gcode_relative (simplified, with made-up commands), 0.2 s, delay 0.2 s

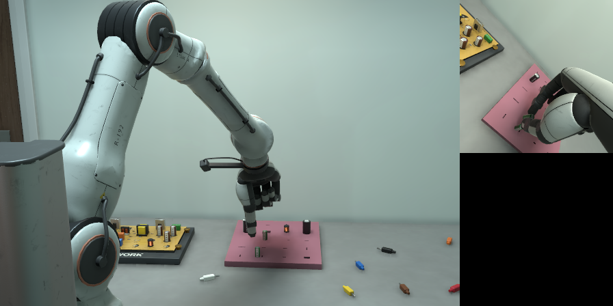R 656 -219 96, 1 -12 -99, 99 13 0, 0, tips 32 50 177, 30 79 176, 8 57 91, -14 53 83, -30 54 77. Base. Camera -658 -344 593, 96 14 -23, 13 -99 -3

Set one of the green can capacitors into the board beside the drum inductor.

G91 G1 X0.0 Y10.1 Z0.6 A0.1 B0.2 C-4.7 S0.0
